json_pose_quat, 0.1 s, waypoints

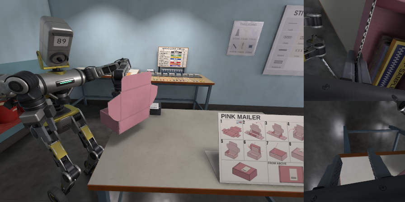R 437 -289 212, 0 14 -99, -65 76 10, 50. L 441 122 158, 0 0 -100, 98 -19 0, 3. Base. Camera 972 -502 541, -41 83 -39, 89 46 4
{"right": {"position": [0.437, -0.289, 0.212], "rotation": [0.024, -0.343, 0.937, 0.065], "gripper": 0.050}, "left": {"position": [0.441, 0.122, 0.158], "rotation": [0.001, 0.770, 0.638, -0.002], "gripper": 0.003}, "base": [0.000, 0.000, 0.000]}

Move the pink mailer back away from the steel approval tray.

{"right": {"position": [0.436, -0.289, 0.213], "rotation": [0.025, -0.343, 0.937, 0.065]}, "left": {"position": [0.441, 0.122, 0.159], "rotation": [0.000, 0.769, 0.639, 0.000], "gripper": 0.000}, "base": [0.005, 0.000, 0.033]}
